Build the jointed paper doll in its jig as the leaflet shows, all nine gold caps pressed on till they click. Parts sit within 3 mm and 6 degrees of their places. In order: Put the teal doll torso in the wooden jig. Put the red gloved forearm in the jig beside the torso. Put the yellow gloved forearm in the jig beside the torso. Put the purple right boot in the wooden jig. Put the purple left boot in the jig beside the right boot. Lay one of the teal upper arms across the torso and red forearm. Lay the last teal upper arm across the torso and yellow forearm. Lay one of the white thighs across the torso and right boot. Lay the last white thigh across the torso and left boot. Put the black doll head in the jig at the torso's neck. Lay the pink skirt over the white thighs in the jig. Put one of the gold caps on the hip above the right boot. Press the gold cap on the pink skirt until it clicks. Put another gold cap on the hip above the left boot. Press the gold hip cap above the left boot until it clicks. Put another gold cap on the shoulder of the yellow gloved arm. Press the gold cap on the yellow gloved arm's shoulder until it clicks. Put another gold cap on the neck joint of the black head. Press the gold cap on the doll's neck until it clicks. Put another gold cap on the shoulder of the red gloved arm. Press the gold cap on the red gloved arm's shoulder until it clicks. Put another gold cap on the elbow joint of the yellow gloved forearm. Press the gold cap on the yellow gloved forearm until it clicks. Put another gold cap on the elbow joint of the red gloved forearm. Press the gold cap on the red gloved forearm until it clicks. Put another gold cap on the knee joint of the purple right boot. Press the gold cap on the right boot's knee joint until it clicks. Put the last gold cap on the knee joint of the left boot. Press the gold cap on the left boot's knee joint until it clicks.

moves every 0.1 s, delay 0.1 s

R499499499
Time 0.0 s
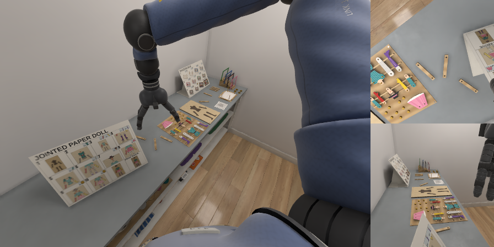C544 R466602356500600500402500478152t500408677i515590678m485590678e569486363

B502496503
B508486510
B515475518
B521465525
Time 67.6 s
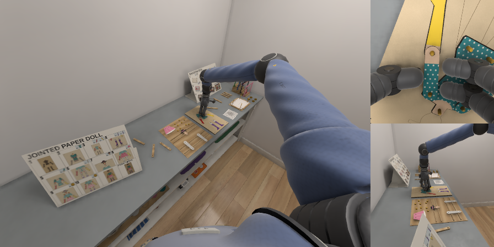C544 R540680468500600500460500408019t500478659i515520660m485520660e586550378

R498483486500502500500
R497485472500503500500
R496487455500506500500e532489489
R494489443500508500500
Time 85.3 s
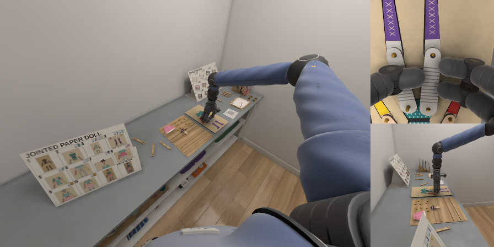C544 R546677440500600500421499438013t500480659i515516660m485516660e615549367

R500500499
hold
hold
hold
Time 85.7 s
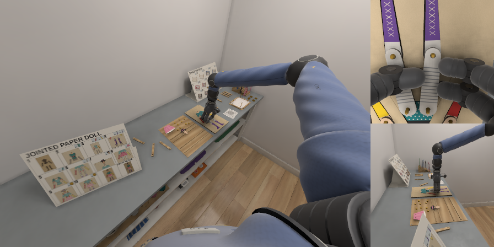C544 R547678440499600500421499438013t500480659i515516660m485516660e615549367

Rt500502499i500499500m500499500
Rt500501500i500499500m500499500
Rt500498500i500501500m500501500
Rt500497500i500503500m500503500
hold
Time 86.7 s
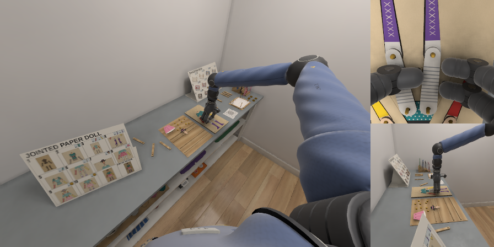C544 R547678440500600500421499438018t500479659i515519660m485519661e615549367

R497485498t500485501i500515500m500515500e497492501
R489482493
R477484487
R463488479500498499500i500503500
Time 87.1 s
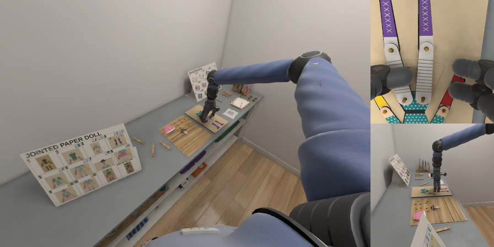C544 R543673439499600500421500438044t500465660i515532660m485532661e614546367

R452491473500497499500
R448494471500497500500t500500499e475498511
R447497471
R447498471500498500500
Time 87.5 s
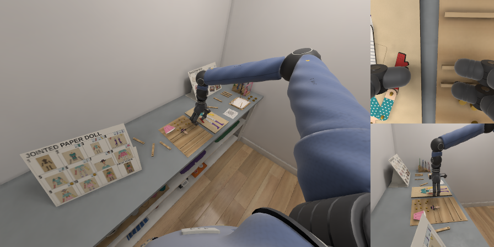C544 R523670428500600501423501436048t500464659i515534660m485534661e607545371

R448501470499497500500
R452504472499497500500
R459506477500498501500e472505509
R471506483500499501500e481504506
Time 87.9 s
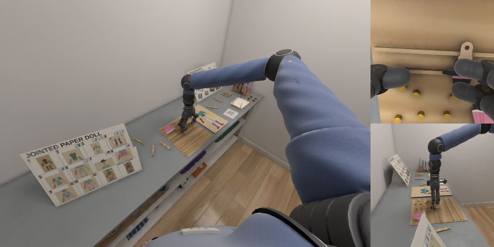C544 R502672416501600500426501433047t500464659i515534660m485534661e594547376

R483506490e487507504
R492504495e494508502
hold
hold
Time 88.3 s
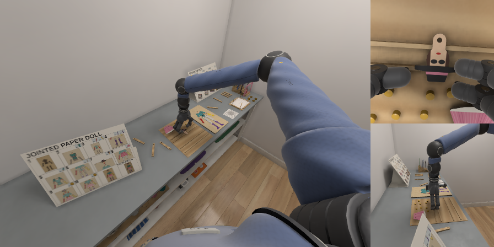C544 R495675413500600500426500433047t500464659i515534660m485534661e588548378

hold
R499499499
R499501499
R500502499
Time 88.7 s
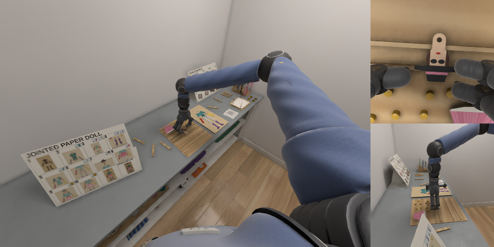C544 R495675413500600500426500433047t500464659i515534660m485534661e588549378

R500503499
R500504499
R499504499
R499503499
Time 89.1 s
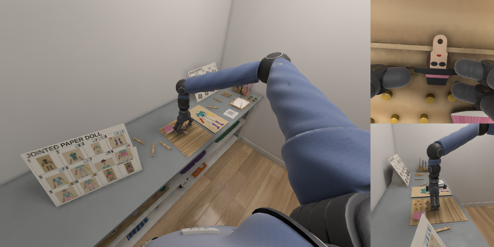C544 R495677413500600500426500433047t500464659i515534660m485534661e588550378

R500502499
R500502499
R499502498
R499501498
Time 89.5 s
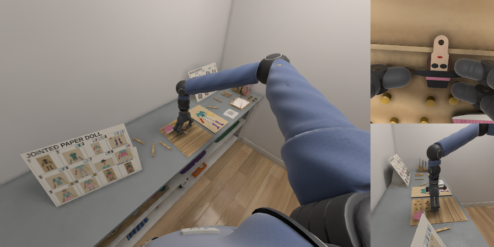C544 R495678413500600500426500433047t500464659i515534660m485534661e588551378

R499498499
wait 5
Rt500503500i500497500m500498499
Rt500504500i500495500m500496499
Rt500504500i500495500m500495500
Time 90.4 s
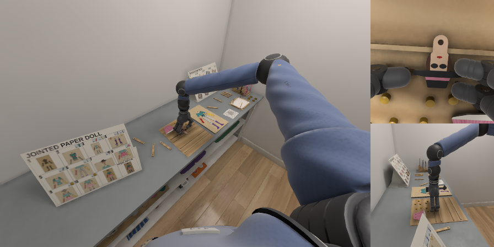C544 R495678413500600500426500433047t500465659i515533660m485534660e588551378

Rt500506500i500495500m500495500
Rt500505500i500495500m500495500
Rt500501500i500499500m500495500
Rt500499499m500499500
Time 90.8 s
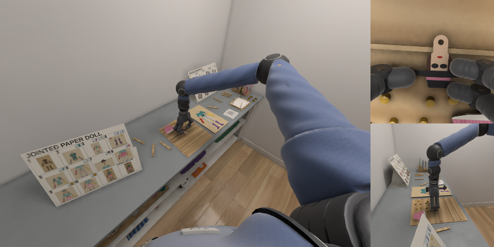C544 R495678413500600500426500433036t500470659i515529660m485528660e588551378

Rt500501498i500498499m500499499
Rt500503498i500498499m500498499
R500494499
R500488500t500504499i500497499
R503486509
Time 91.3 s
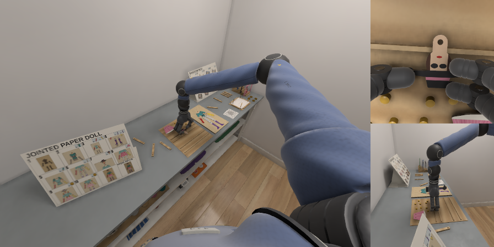C544 R496677413500600500426500432036t500469658i515528660m485527660e588550378

R508488522
R514491537
R518493548
R519495553e488498503
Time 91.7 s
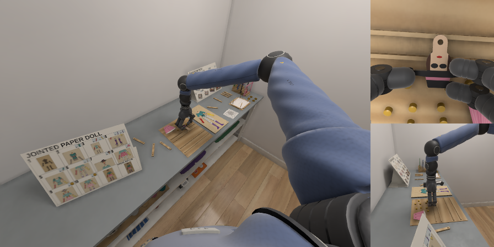C544 R500673425500600500426500432036t500469659i515528660m485527660e588548378

R519496554
R519497554
R520499553501500499500
R520500554
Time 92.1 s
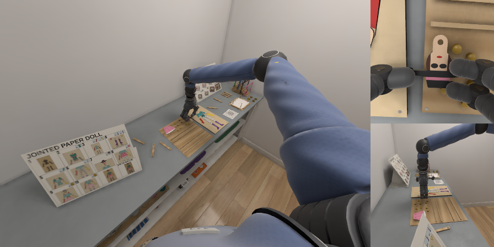C544 R509673449499600499426499432036t500469659i515528660m485527660e581549379

R519501553
R518503549
R516505543
R511506531
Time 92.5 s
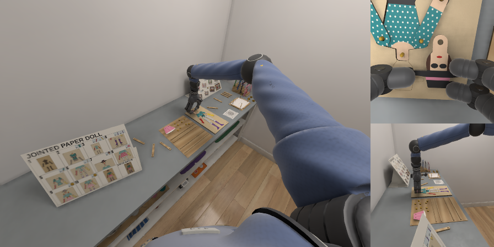C544 R517674469499600498426498432036t500469659i515528660m485527660e571553381

R506506518
R502504507
hold
hold
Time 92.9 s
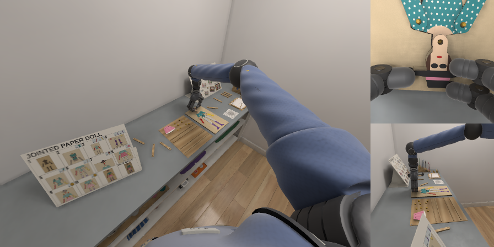C544 R521677479500600499426499432036t500469659i515528660m485527660e561558382

hold
hold
hold
hold
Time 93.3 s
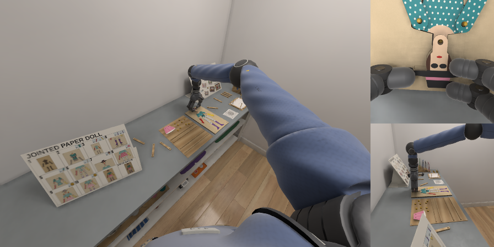C544 R521677479500600500426500432036t500469659i515528660m485527660e562557382

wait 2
R500499498
R500499498500501500500
R500500498500502500500
R500500498
R500501498
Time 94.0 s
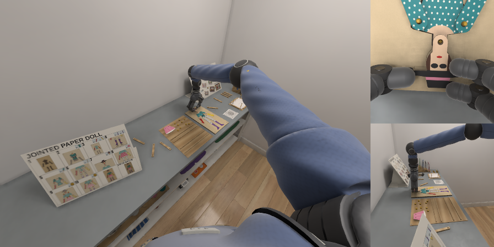C544 R521677479500600500425500434036t500469659i515528660m485527660e562558382

R499502498
R499503498t500503499m500497498
R499502498
R500501498
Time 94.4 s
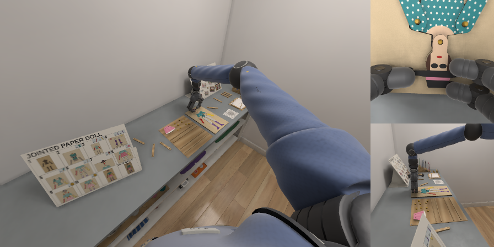C544 R521679479500600500425500434036t500469659i515528660m485527660e561559382

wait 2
Rt500502500i500498500m500498500
Rt500501500i500499500m500499500
Rt500499500i500501500m500502500
Rt500497500i500503500m500503500
